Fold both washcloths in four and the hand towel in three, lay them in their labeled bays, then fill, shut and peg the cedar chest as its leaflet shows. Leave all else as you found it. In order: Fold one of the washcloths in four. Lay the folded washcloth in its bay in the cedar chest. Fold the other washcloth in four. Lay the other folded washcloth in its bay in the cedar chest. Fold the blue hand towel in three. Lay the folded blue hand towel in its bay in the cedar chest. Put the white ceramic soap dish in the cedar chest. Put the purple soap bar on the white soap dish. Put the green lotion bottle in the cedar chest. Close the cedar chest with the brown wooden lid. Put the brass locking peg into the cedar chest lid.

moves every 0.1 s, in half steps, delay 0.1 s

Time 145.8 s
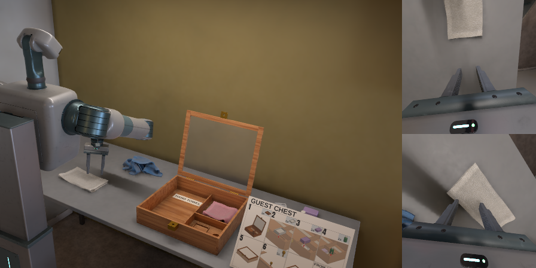C523 R364749687490599494401489491064e440659644 L297734718500600500454500411044e233624682

R444506500503566488500
R446506501503566488500
R452510501504566489500
R461518499502558490500
R467528499503544492500
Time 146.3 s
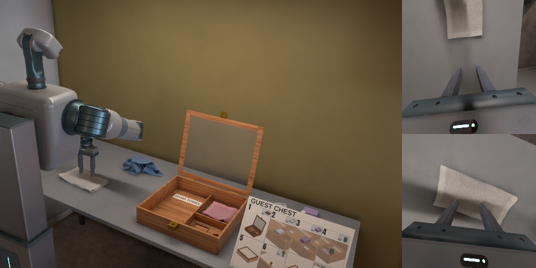C523 R353751687497600499407498537064e427662646 L297734718500600500454499411044e233624681

R475538498502526495500
R481550497
R490546498
R497530497
L501496497
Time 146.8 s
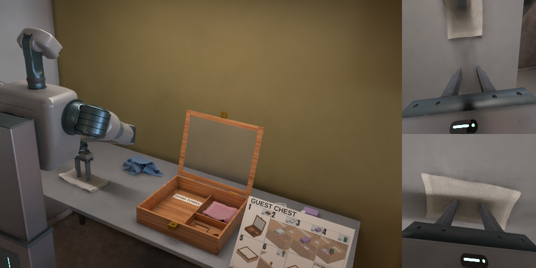C523 R348759688500600499414500551064e418667645 L297734718500600500454499411044e233624681

R501506497
hold
hold
R501506497500500500490
R501506497500500500490
R501504497500500500490
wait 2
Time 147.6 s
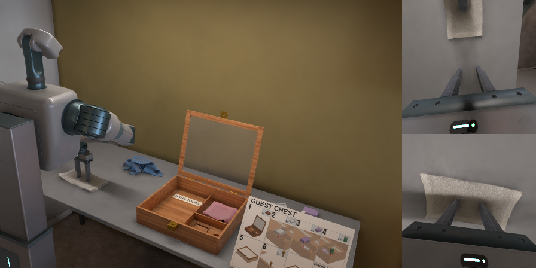C523 R348759688500600500414500551064e417668644 L297734718500600500454499411044e233624681

R501506497500500500490
R503504497501500502490
R503506497500500500490
R503506497500500500490
R503506497500500500490
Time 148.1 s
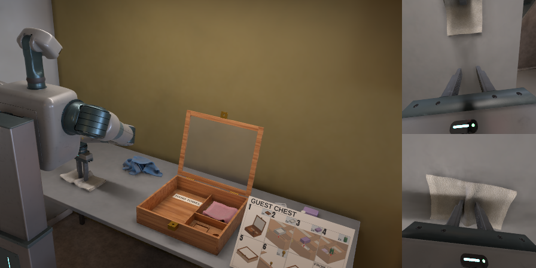C523 R348759688500600500414500551034e418668644 L297734718500600500454499411044e233624681

R503504497500500500490
R503506497500500500490
R503506497500500500490
R503506497500500500491
R503506497500500500491
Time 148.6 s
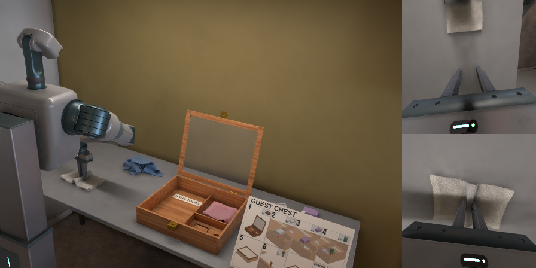C523 R348759688500600500414500551012e417668644 L297734718500600500454499411044e233624681

R504508498500500500494
R504508498500500500494
R503508497500500500495
R503508497500500500495
R503508497500500500495
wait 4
R501480497
R502450499
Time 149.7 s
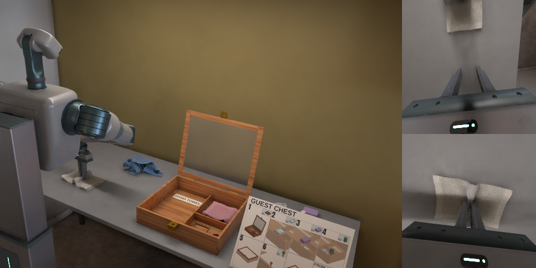C523 R348759688500600500414500551009e417668644 L297734718500600500454499411044e233624682

R502416499e522454521
R506392498e529438527
R514384492e535436526
R528386488
R556396483
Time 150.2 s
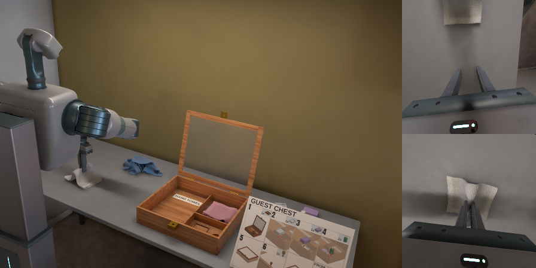C523 R349744688500600500414500551009e423659648 L297734718500600500454499411044e233624681

R581408476
R609430471498498501500
R624450464
R636466461
R638474461
